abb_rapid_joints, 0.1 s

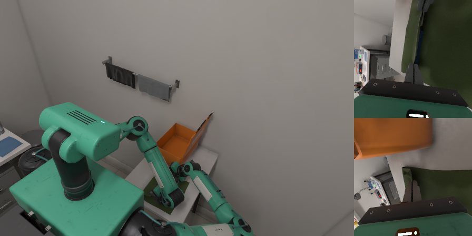R joints 54 36 -74 97 90 -51 45, 559 -26 38, -1 70 -71, 1 -71 -70, 2. L joints 90 -17 -126 92 -89 100 -75, 409 -31 37, 20 69 -69, 0 -71 -71, 2. Torso joints 653. Base. Camera -138 -368 1063, 72 33 -61, 49 -87 10
T_ROB_R: MoveAbsJ [53.8,36.3,-74.2,96.7,90.4,-50.9,44.7], vmax, fine, tool0;
T_ROB_R: g_MoveTo 2.0;
T_ROB_L: MoveAbsJ [90.0,-17.4,-126.0,92.1,-88.8,100.0,-75.1], vmax, fine, tool0;
T_ROB_L: g_MoveTo 1.9;
Set_torso [653.3];
Set_base [0.0,0.0,0.0];

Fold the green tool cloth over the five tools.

T_ROB_R: MoveAbsJ [53.7,36.4,-74.2,96.7,90.5,-50.8,44.5], vmax, fine, tool0;
T_ROB_R: g_MoveTo 0.0;
T_ROB_L: MoveAbsJ [89.8,-17.7,-126.1,91.4,-88.4,100.5,-75.7], vmax, fine, tool0;
T_ROB_L: g_MoveTo 2.6;
Set_base [0.1,-0.1,0.0];
